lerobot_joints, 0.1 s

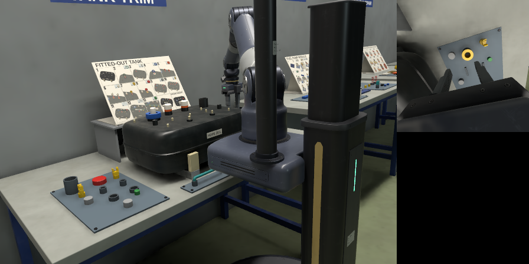R joints 39 59 57 0 65 -39, 518 -366 145, 0 0 -100, 0 -100 0, 56. Torso joints 495. Base. Camera -521 791 447, 73 -64 -26, -67 -74 -7
{"j1.pos": 38.6, "j2.pos": 58.6, "j3.pos": 56.6, "j4.pos": 0.0, "j5.pos": 64.9, "j6.pos": -38.8, "grip.pos": 51, "t1.pos": 494.9, "forward.pos": 0.0, "left.pos": 0.0, "turn_left.pos": 0.0}

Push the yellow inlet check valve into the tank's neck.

{"j1.pos": 39.7, "j2.pos": 64.0, "j3.pos": 54.8, "j4.pos": -0.1, "j5.pos": 61.0, "j6.pos": -39.7, "grip.pos": 51, "t1.pos": 494.9, "forward.pos": 0.0, "left.pos": 0.1, "turn_left.pos": 0.0}
